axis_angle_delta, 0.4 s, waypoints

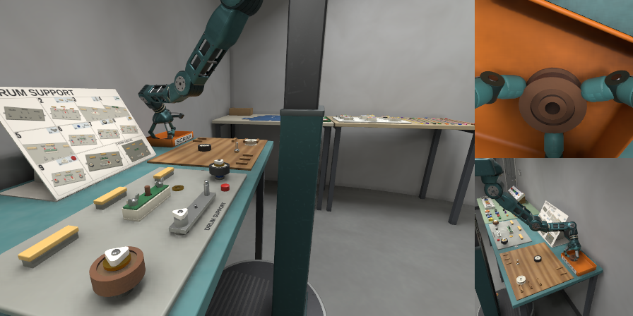R 556 -206 7, -1 -5 -100, 6 100 -5, 53, tips 0 -36 145, 30 17 140, -30 17 141. Base. Camera -166 719 234, 33 -90 -28, -94 -34 -1

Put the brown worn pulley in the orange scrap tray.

position: -0.1 0.0 1.3; rotation: 0.95 -0.33 0.00 0.9; gripper: 6.0; thumb: 0.0 -0.5 0.5; index: 0.4 0.3 0.7; middle: -0.4 0.2 0.7
base: 0.0 0.0 0.0
